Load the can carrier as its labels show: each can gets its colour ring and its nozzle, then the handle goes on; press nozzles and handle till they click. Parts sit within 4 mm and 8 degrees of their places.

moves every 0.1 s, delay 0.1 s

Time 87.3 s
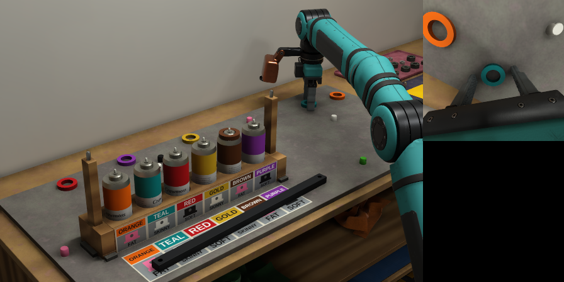C526 R568681669500600500499500400053

R500499499500500500460
R500499499500500500490
R500499499500500500490
R500499498500500500490
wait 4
R500488499
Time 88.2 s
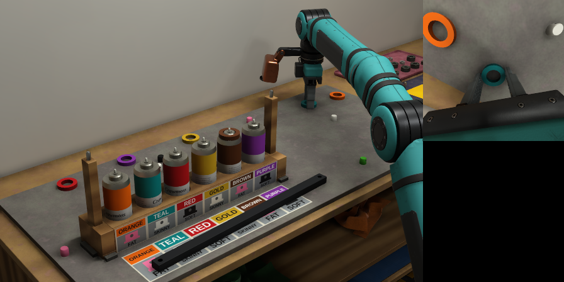C526 R568681669500600500499500400044

R500476498
R498457496
R495446490
R487443479
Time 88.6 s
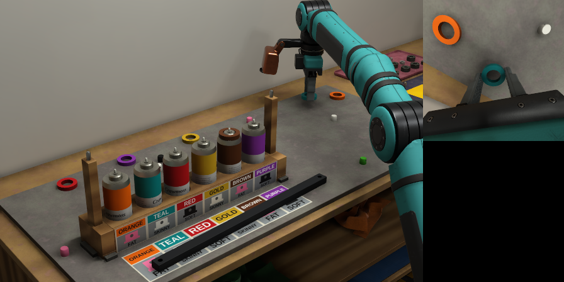C526 R568670668500600500499500400044

R479448466
R472458454
R467468447
R464478443
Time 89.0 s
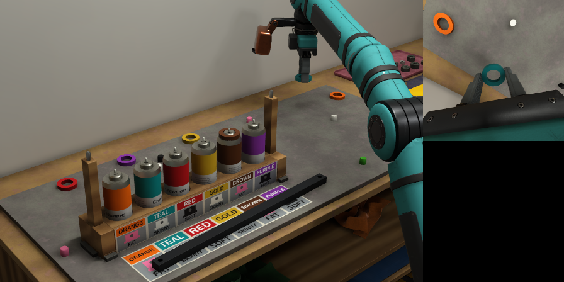C526 R559655655500600500499500400044

R463484442
R462488441
R462489441
R462490440
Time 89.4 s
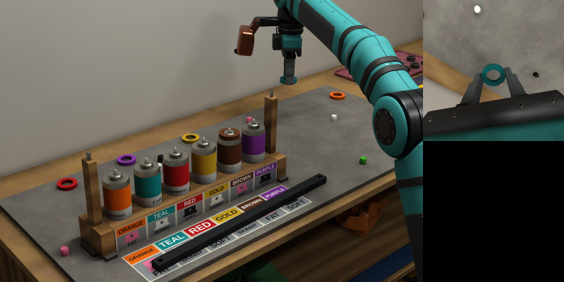C526 R546651636500600500499500400044

R462491440
R461491440
R462491441
R462490441
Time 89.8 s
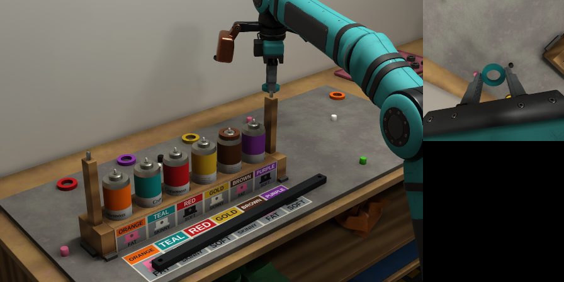C526 R533649616500600500499500400044

R462490440
R462490440
R462491440
R462491440
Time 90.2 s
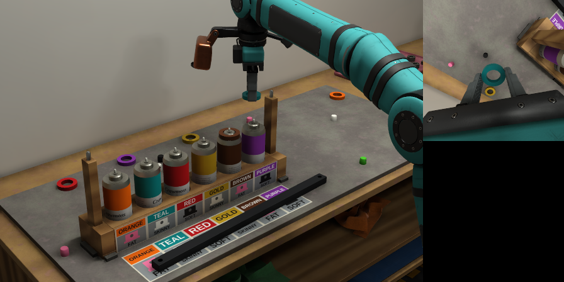C526 R520646596500600500499500400044

R462491440
R461491440
R462491441
R462491441
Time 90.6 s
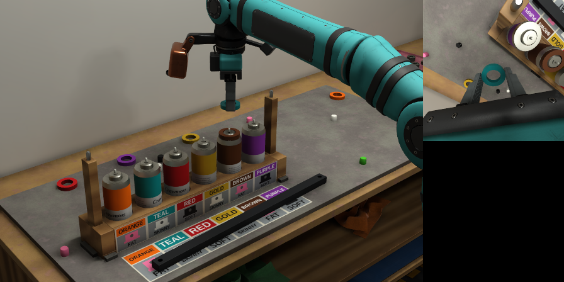C526 R506643576500600500499500400044

R462491441
R462491440
R461491440
R462492440
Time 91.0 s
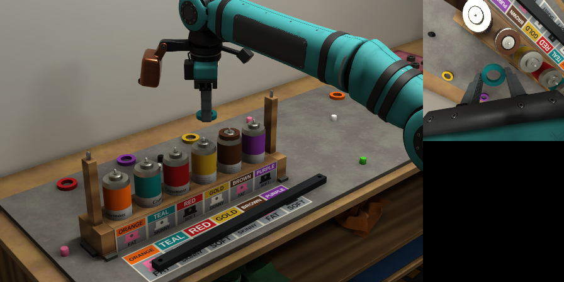C526 R493641556500600500499500400044

R462491440
R462492441
R462492441
R462494442
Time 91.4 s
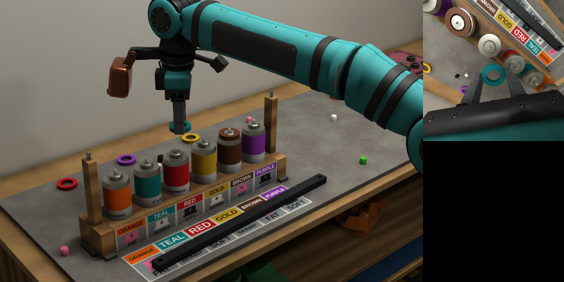C526 R480638536500600500499500400044

R464496444
R471500454
R479503467
R489503482
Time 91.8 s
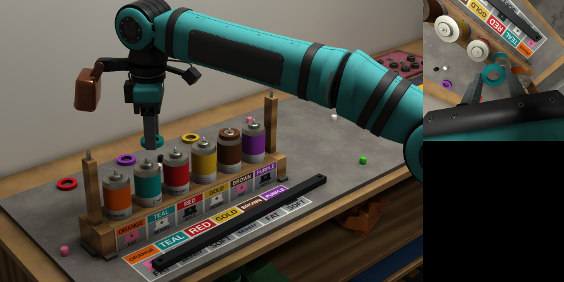C526 R469638520500600500499500400044

R496502492
hold
R501499499
hold
hold
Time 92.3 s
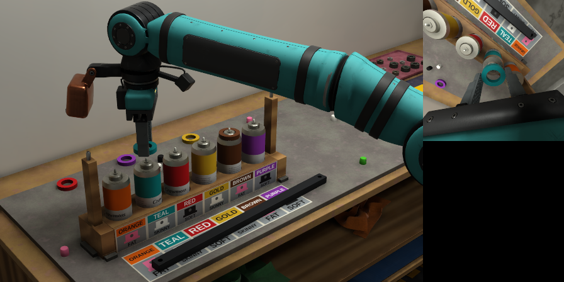C526 R467639518500600500499500400044

hold
hold
R502499501
hold
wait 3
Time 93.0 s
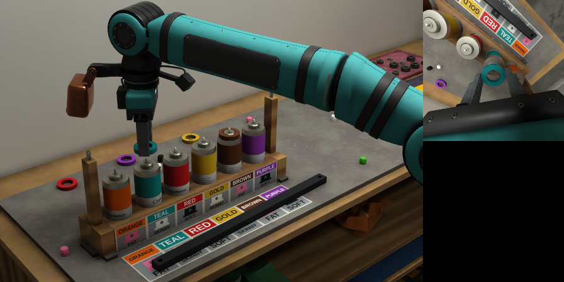C526 R468639518500600500499500400044

R501507500
R501515500
R501520500
R501518499
R501515499
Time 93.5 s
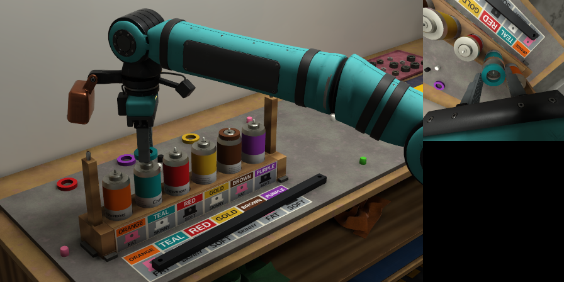C526 R468644518500600500499500400044

R501512499
hold
R501503500
hold
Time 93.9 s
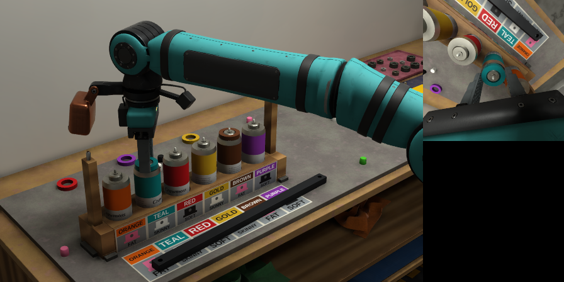C526 R468648518500600500499500400044

hold
R501499500500500500513
hold
hold
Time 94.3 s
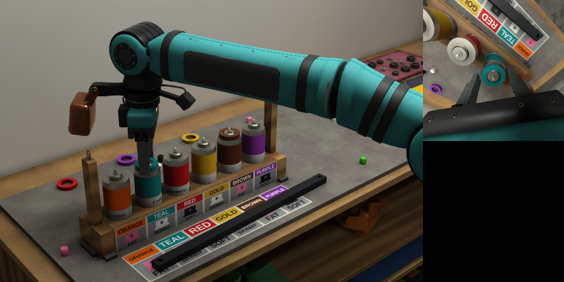C526 R468648518500600500499500400057

hold
R501494500
R501484500
R499476505
R497472513500498500500
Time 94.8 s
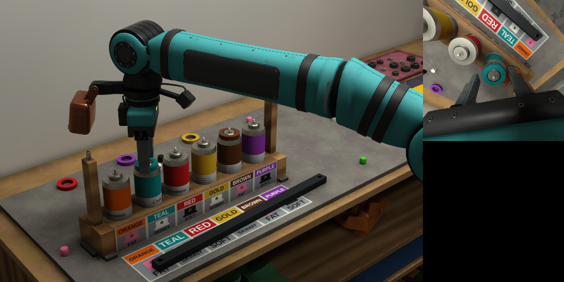C526 R468644518500600500499500400057

R492480527500496500500
R488494542500494500500
R485509553500493500505
R484521557500492500500
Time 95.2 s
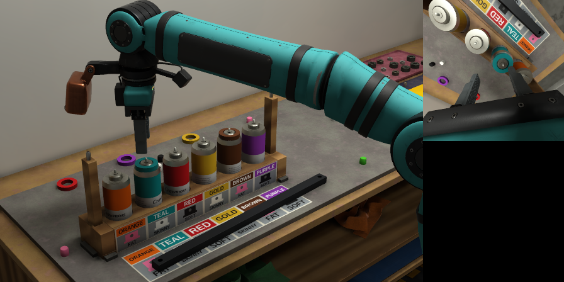C526 R464640528500600500504500400057

R484528558500491500509
R485530557501491500500
R484531557501491500500
R484531556501492500500
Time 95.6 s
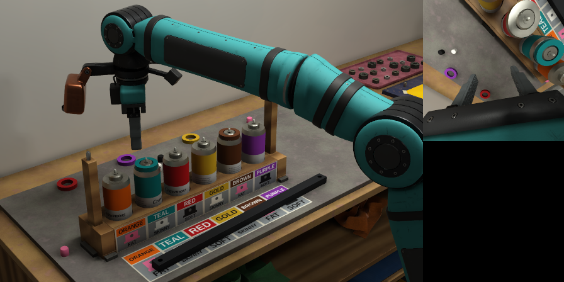C526 R459649548500600500514500401066

R484531556500492501500
R484532556500492500500
R485531556500491500503
R484531555501491500500
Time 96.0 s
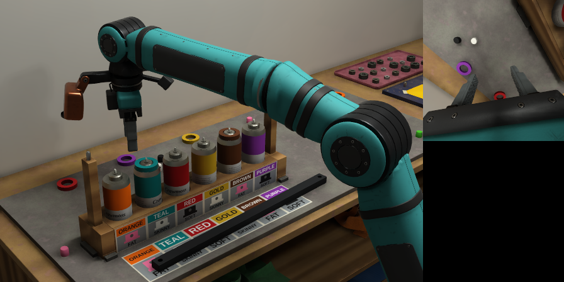C526 R453660567500600499524499403067

R486527548501493500500
R489521537501494500500
R493513524
R497505512
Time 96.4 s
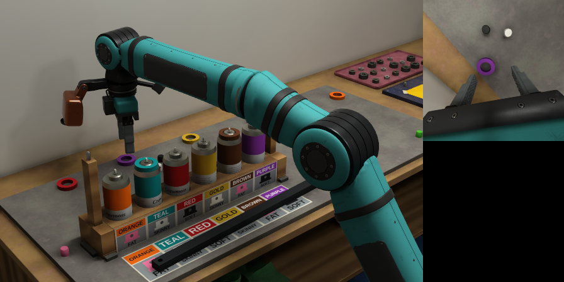C526 R448670583500600500532500405069

hold
hold
hold
hold
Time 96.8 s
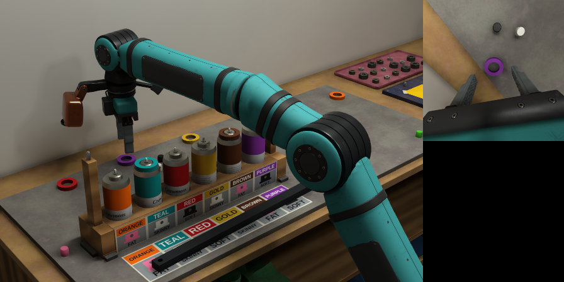C526 R448671585500600500533500406069

hold
hold
R500499498
hold
hold
R500498498
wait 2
R501509499
